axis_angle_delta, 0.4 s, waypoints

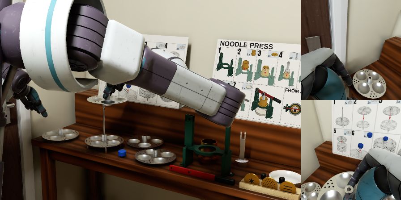R 733 15 232, 5 55 -83, 100 -9 0, 5, tips 22 40 153, 24 75 155, 9 56 78. L 623 261 167, 46 -33 -82, -58 -81 0, 18, tips 21 -31 153, 23 -85 155, 9 -54 93. Base. Camera -841 -627 625, 93 28 -24, 29 -96 1

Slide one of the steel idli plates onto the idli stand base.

right position: 0.1 1.5 -1.8; rotation: 0.05 -0.74 -0.67 0.2; gripper: 0.0; thumb: 0.0 0.8 -0.2; index: 0.1 -0.8 -0.2; middle: 0.0 0.0 0.0
left position: 0.0 0.0 0.0; rotation: -0.70 -0.39 -0.60 0.1; gripper: 1.9; thumb: 0.0 0.0 0.0; index: 0.0 0.0 0.1; middle: -0.1 0.0 0.0
base: 0.0 0.0 0.0
